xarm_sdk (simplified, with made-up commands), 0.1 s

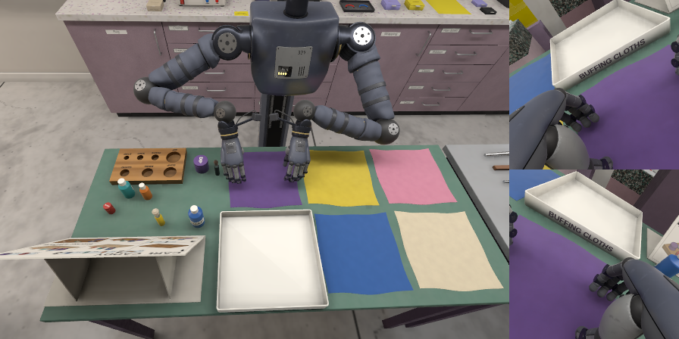R 404 -188 35, 3 19 -98, 100 0 3, 50, tips 15 14 125, 21 79 125, 4 79 125, -12 80 122, -27 82 109. L 404 -27 34, 3 -19 -98, -100 0 -3, 50, tips 15 -15 124, 21 -79 125, 4 -79 125, -12 -80 122, -28 -82 109. Base. Camera 978 -198 826, -59 6 -80, 6 100 3
right.set_servo_cartesian([403.5, -188.2, 34.6, 178.1, -10.9, 90.3])
right.set_gripper_position(441)
right.move_thumb(14.6, 14.4, 124.6)
right.move_index(20.9, 79.3, 125.3)
right.move_middle(4.2, 79.2, 125.2)
right.move_ring(-12.3, 80.4, 121.6)
right.move_little(-27.4, 82.2, 109.3)
left.set_servo_cartesian([403.7, -26.9, 34.0, -178.2, -10.9, -90.3])
left.set_gripper_position(440)
left.move_thumb(14.6, -14.5, 124.4)
left.move_index(21.0, -78.9, 125.2)
left.move_middle(4.2, -79.5, 125.1)
left.move_ring(-12.3, -80.0, 121.6)
left.move_little(-27.7, -82.0, 109.0)
base.move(0.0, 0.0, 0.0)

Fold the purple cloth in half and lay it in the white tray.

right.set_servo_cartesian([403.6, -188.2, 31.4, 178.1, -10.9, 90.3])
right.set_gripper_position(444)
right.move_thumb(14.7, 14.1, 124.6)
right.move_index(20.9, 79.7, 125.7)
right.move_middle(4.2, 79.7, 125.8)
right.move_ring(-12.3, 79.7, 121.6)
left.set_servo_cartesian([403.7, -26.0, 30.9, -178.2, -10.9, -90.3])
left.set_gripper_position(438)
left.move_thumb(14.7, -14.7, 124.6)
left.move_index(20.9, -79.7, 125.9)
left.move_middle(4.2, -79.9, 125.8)
left.move_ring(-12.3, -80.4, 121.6)
left.move_little(-27.7, -81.9, 109.0)
base.move(-0.1, 0.0, 0.0)
